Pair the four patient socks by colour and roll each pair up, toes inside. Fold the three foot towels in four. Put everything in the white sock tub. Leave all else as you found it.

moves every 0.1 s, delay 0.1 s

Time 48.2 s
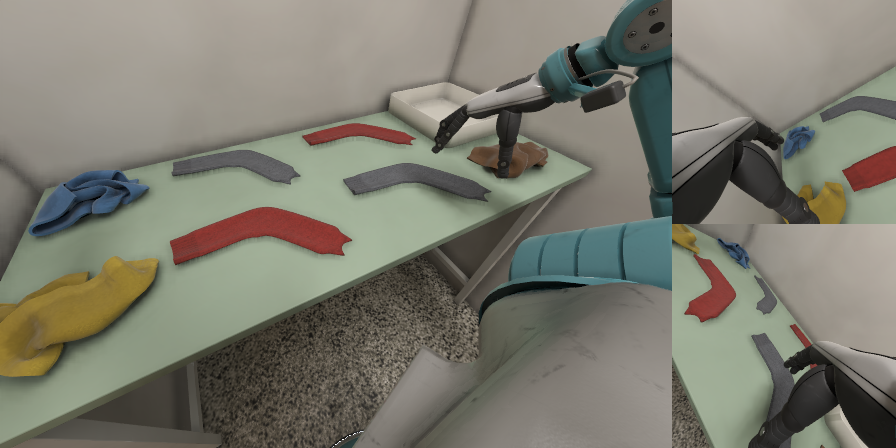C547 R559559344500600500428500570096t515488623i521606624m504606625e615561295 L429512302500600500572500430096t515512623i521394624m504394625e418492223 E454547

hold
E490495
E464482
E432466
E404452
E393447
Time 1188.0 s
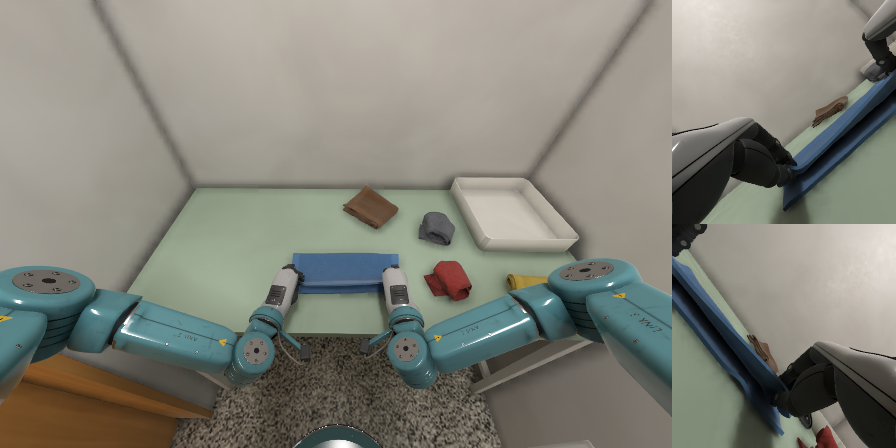C546 R535634327518575563492437577000t515539624i522551626m505549624e593580286 L477635326515577561492563423000t513458624i521449625m503446625e406574279 E495546

Rt500488501i499513499m500515501 Lt503515500i500486500m501490500
Rt500492501i500507499m500508501 Li500492500
Ri500501499m500503500 Lt500503500i500499500m500498500
Rt500501500i500499500m500499500
Rt500501500 Lm500501500
Li500501500m500501500
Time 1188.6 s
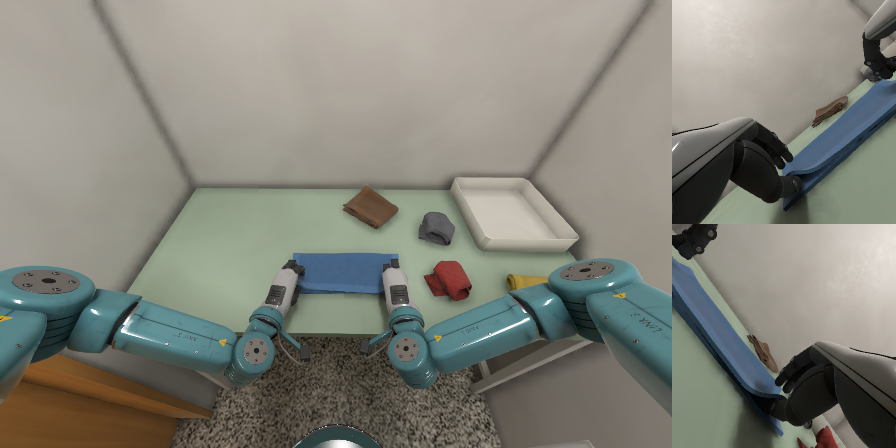C546 R535634327518575563492437577020t515529624i521564625m504564625e593580286 L477635326515577561492563423021t515471624i521436626m504436625e406574279 E495546

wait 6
R500500496 L500500497
R501500492501499501500e505506493 L499499493501500500500
R502498487501499502500e510509487 L498498488e495506493
R504496484501499502500e512509484 L497496486501500500500e491509489
R504494483500498502500e514506484 L496494485
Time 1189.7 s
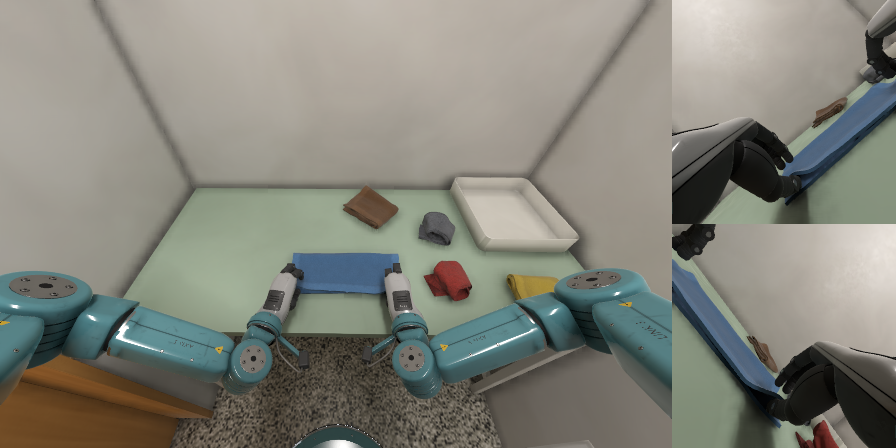C547 R533632326515575564492436577020t515530624i521564625m504564625e593581287 L474632325515577562492564423020t515471624i521436625m504436625e403574280 E495546

R504492484499497503500 L496492485500500501500
R504488485497497503500 L496489486497501501500
R505486487494496503500 L495486488494501501500
R505484490491495503500 L494483491492501502500
R505484493490496503500 L495482493491501502500
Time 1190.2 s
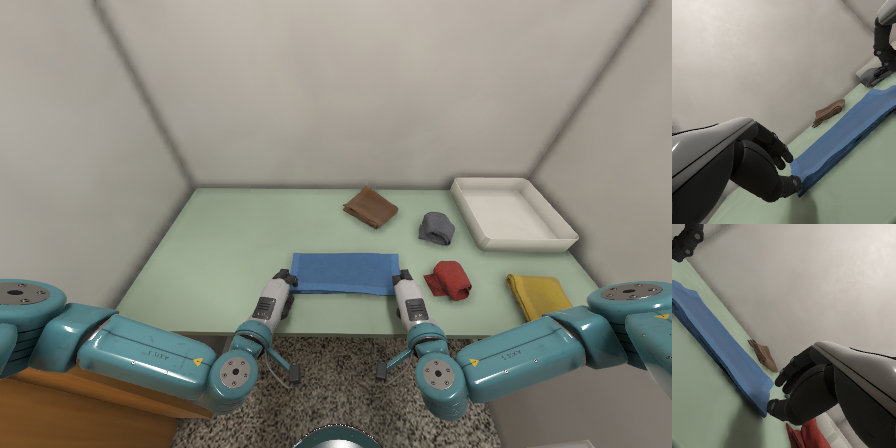C546 R537628315508580560491441580019t515530624i521564625m504564625e603581278 L474628315515580558490559420020t515471624i521436625m504436625e399574275 E495546

R504486495492497502500 L497486496492501502500
R503489497494497501500 L498490497494501501500
L499494499
L499498500499500500500
hold
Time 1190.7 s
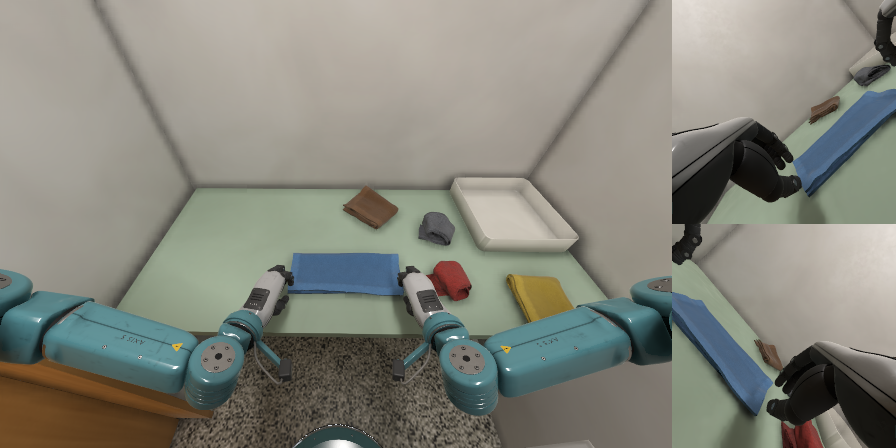C546 R539623313503586551488450586019t515530624i521564625m504564625e610574276 L472623313514586549488550415020t515471624i521436625m504436625e395568275 E495546

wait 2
R499499501499498500500 L501500501499500500500
R499499503497495500500 L502500503498499501500e504496505
R499499505496492500500 L503500505497499501500e506495507
R498499507495490500500 L504500506496498502500
R497499508494488500500 L505500508496498502500
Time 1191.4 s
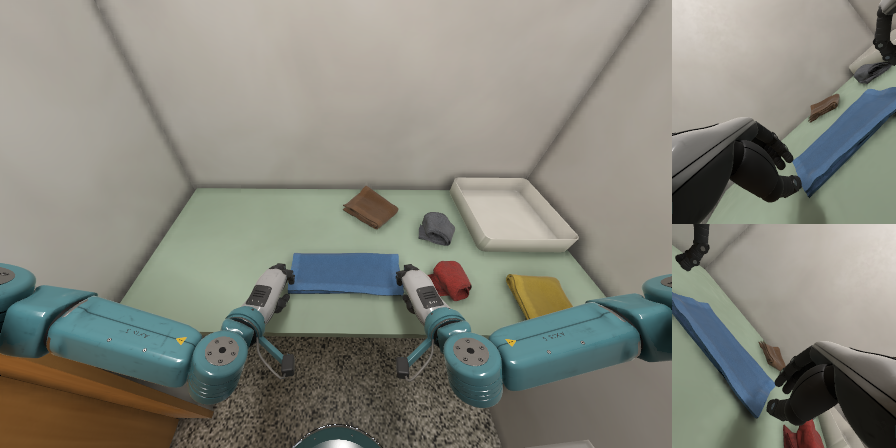C546 R538623314500588548482453586019t515530624i521564625m504564625e613571276 L473623314512588547488548413020t515471624i521436625m504436625e396566276 E495546

R497498510494487500500e512477498 L506499509495498502500
R497498510494486500500 L506499509495498502500
R496499509494486499500 L505499509495498502500
R496499509494486499500 L505500509495498502500
R496499509494486499500 L505499509495498501500
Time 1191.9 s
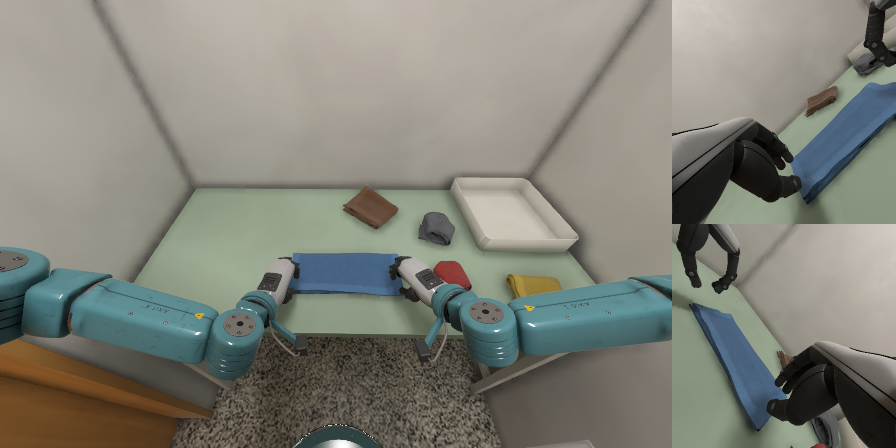C546 R536623318491592537461462584019t515530624i521564625m504564625e618560274 L475623318507592539490540409020t515471624i521436625m504436625e400565280 E495546

R496499509495486499500 L505500509495498501500
R495499509495486499500 L505500509495498502500
R495499509495487499500 L505500508495499502500
R495499510495487499500 L505499509495499501500
R495500509495486499500e494482512 L505499509495498501500e508493507
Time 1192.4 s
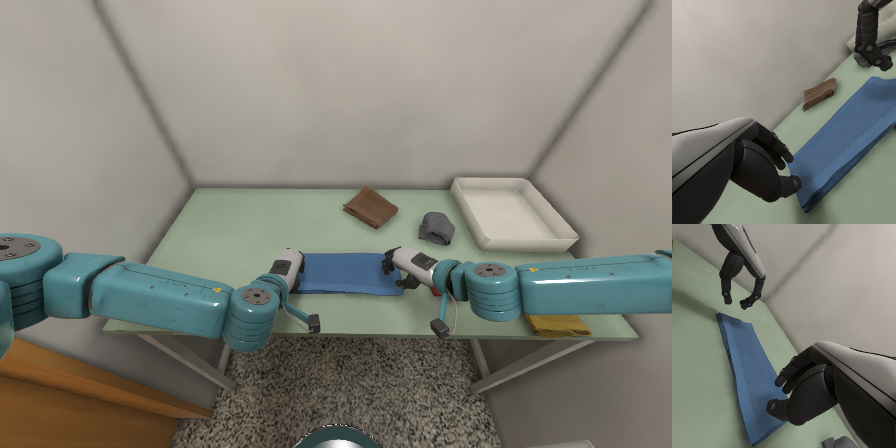C546 R533622322485596525440471575019t515530624i521564625m504564625e619553275 L478623322503595531492531405020t515471624i521436625m504436625e404563283 E495546

R494500509495486499500e491479515 L505500509495498501500e509493507
R494499509496487499500 L505500509495499501500
R494499509496487499500 L505499508495499500500
R494500509496486498500 L505500508495498500500
R494500510497485497500 L506500509495498500500
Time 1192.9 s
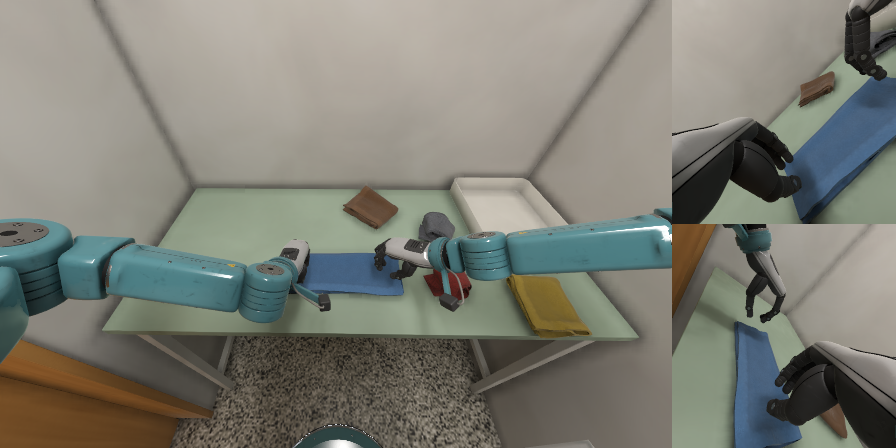C546 R530622326482598513423478560019t515530624i521564625m504564625e614543283 L480623327501598522494522403020t515471624i521436625m504436625e408560286 E495546

R492501510497484496500 L505501510495499500500
R491501510498483496500 L505501511495499500500
R491502511498483495500e463479521 L506502511494498500500
R491503511498482494500e466489518 L506503511494498501500e511496506
R491505509498482493500e469496515 L506504511494499500500
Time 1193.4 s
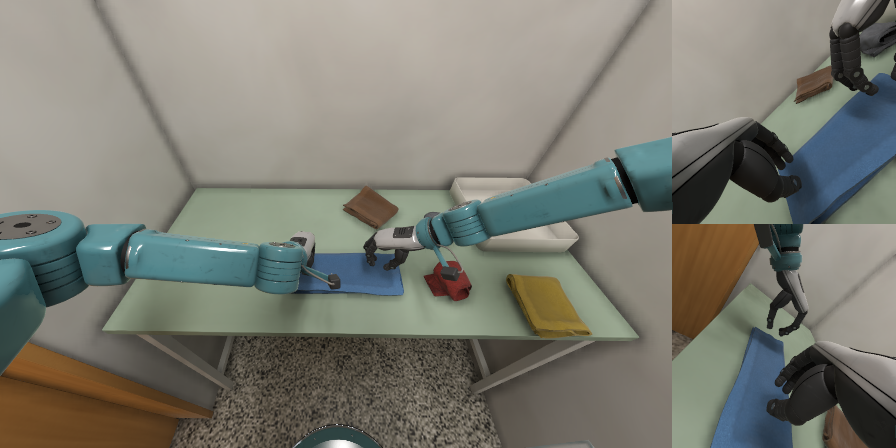C546 R526623332486599505408486535019t515530624i521564625m504564625e598529295 L483624331500599512497512401020t515471624i521436625m504436625e413559289 E495546

R491505509499483494500e472501513 L505504510494499500500
R491507507499485494500e476506511 L505506508495499500500
R492508507500487495500e481510509 L505507507496499500500
R494509506500490496500e486510506 L504508505497499500500
R496510503500493497500e490512505 L502509504498499500500
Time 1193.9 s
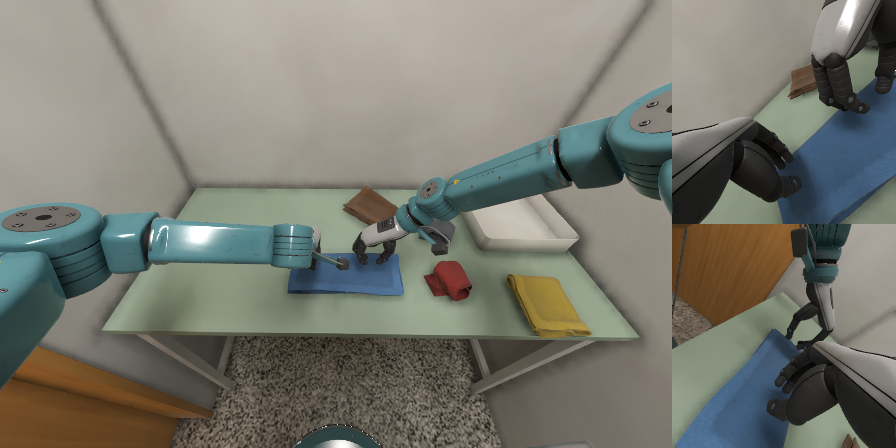C547 R520625339497600500400497507019t515530624i521564625m504564625e583528305 L484625339500600502500502400020t515471624i521436625m504436625e416556293 E495546

R498513502500496498500e495514503 L501512502
R499516501e499517502 L500515501499500500500
R500516500e502515500 L500515500
R500513500e502514500 L500513500
R500507500 L500508500
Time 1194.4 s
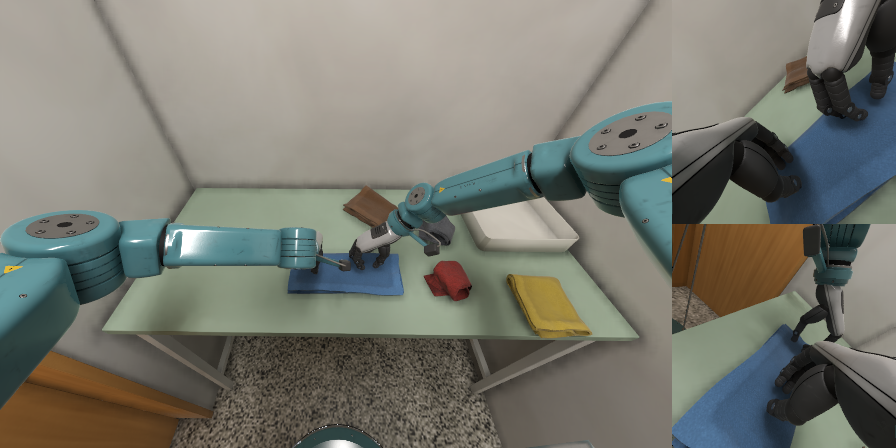C546 R521633337500600499400500500019t515530624i521564625m504564625e582537303 L487633337500600499500499400020t515471624i521436625m504436625e420561291 E495546

hold
hold
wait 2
R500501500 L500501500
R500502500 L500502500
R500502500
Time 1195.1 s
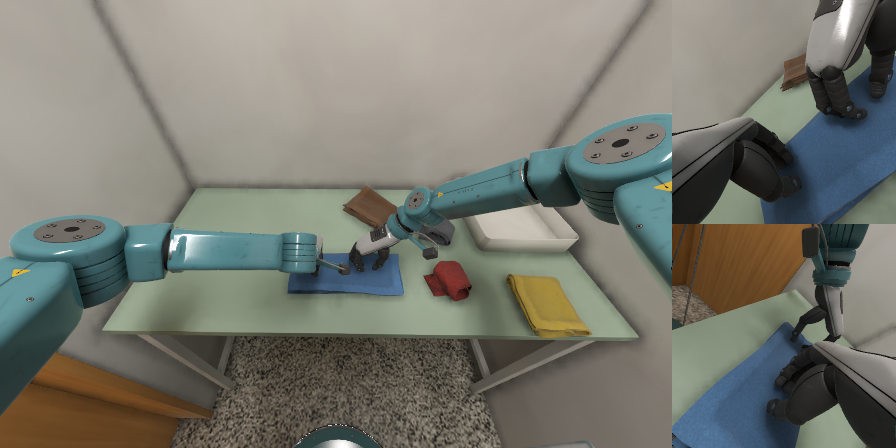C546 R521635337500600500400500500019t515530624i521564625m504564625e582539303 L487635337500600499500499400020t515471624i521436625m504436625e421563290 E495546

R500502500 L500502500
L500502500
R500501500 L500502500
hold
hold
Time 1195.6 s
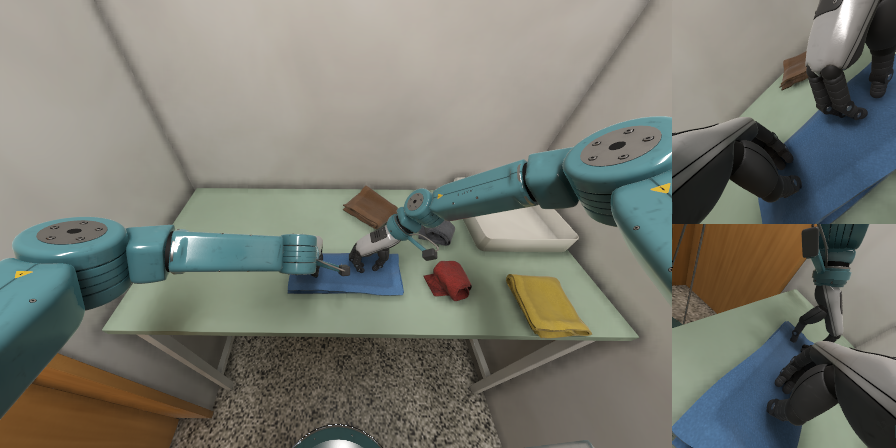C546 R521636337500600500400500500019t515530624i521564625m504564625e582540303 L487636337500600499500499400020t515471624i521436625m504436625e421563290 E495546

hold
R500501499 L500500500500501500500
R500501498500502500500 L500501501500502500500
R500502496500505500500 L501502502500504500500
R501502494500507500500 L501502503500507500500
R501501493500508500500 L501502503501509500500
